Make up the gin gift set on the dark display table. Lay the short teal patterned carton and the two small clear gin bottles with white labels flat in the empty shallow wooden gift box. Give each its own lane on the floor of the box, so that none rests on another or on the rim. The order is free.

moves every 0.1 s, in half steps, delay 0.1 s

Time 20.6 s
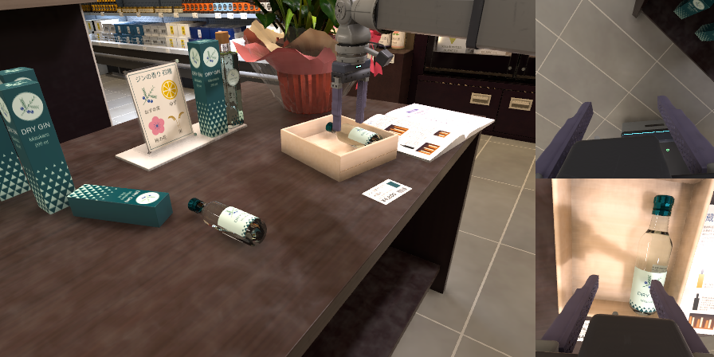C528 R539578449500600500581500559066e548515424 L447578175500600500490500600080e472515178

R423496418500490500500
R423496418500490500500
R423496418500492500500
R425496417499492501500
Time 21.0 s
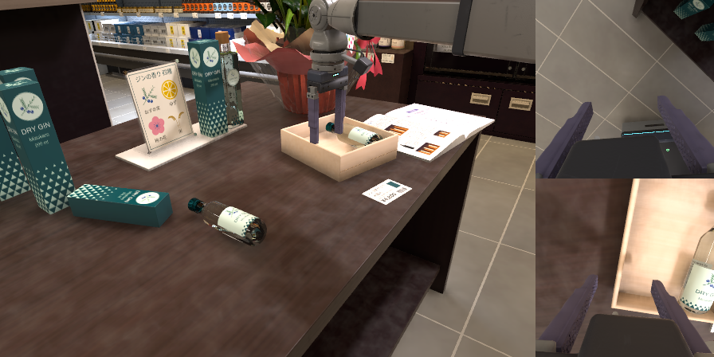C528 R523578433500600500577499564066e535515410 L447578175500600500490500600080e472515178

R426496418499490501500
R425496420500490500500
R423496418500490500500 L501498499
R423496418500492500500
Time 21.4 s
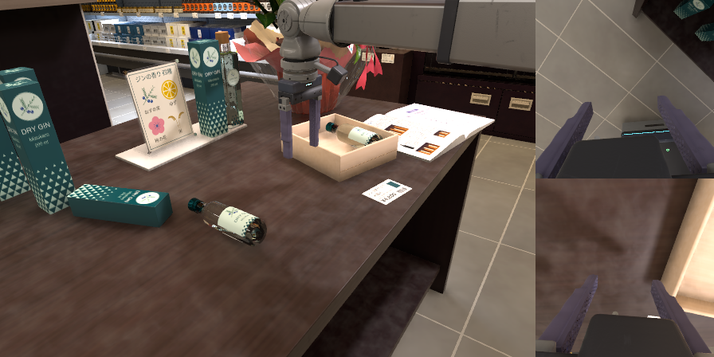C528 R508578417501600500573499568066e522515396 L447578175500600500490500600080e472515178

R425496417499492501500
R423496418499492501500
R425496420499490501500
R425496420500490500500
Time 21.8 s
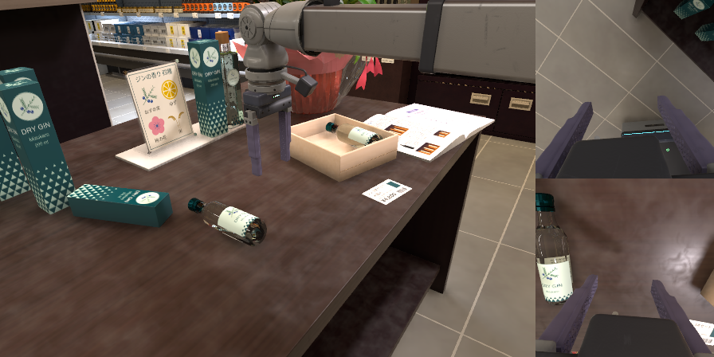C528 R493578401500600500569500572066e509515382 L447578175500600500490500600080e472515178

R432496427500492500500
R441496435500494500500
R456496450499494501500
R470496465
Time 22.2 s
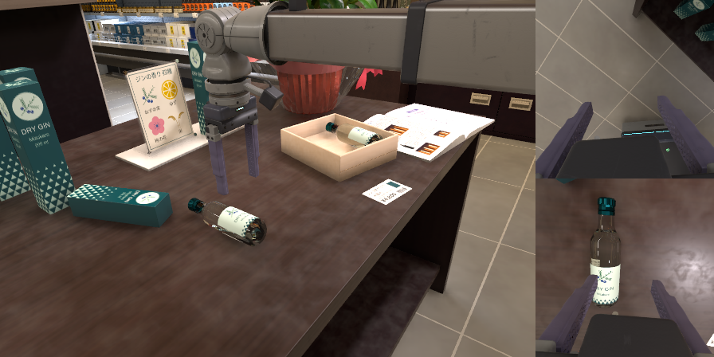C528 R480578387501600500565499576066e499515371 L447578175500600500490500600080e472515178

R484496482
hold
hold
hold
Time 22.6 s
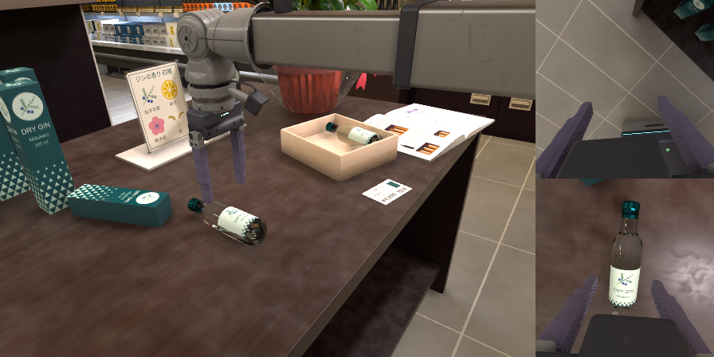C528 R477578384500600500564500577066e497515369 L447578175500600500490500600080e472515178

R503498500 L501498499
R501506499e501510499 L501508499e500510500
R501522499e500526497 L501524499e500526500
R500540500e500540497 L501542499e500540500
R500554500e501548499 L500554500e500548500
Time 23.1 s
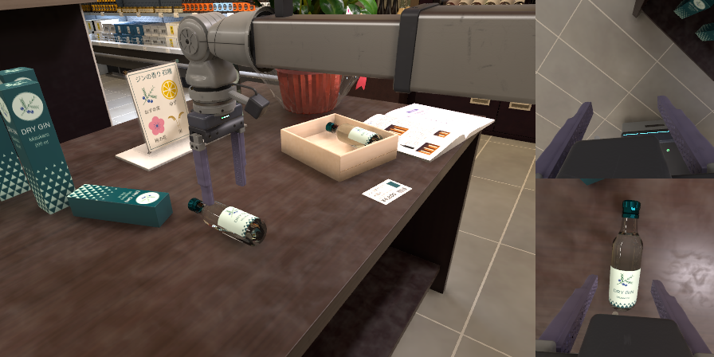C528 R477581384500600499564500577066e497519369 L447581175500600500490500600080e472519177

R501560499e501550499 L500560500e500550500
R501558499e501548499 L501558499e500548500
R501554499e500548497 L501554499e500548500
R500544500e500546497 L501544499e500546500
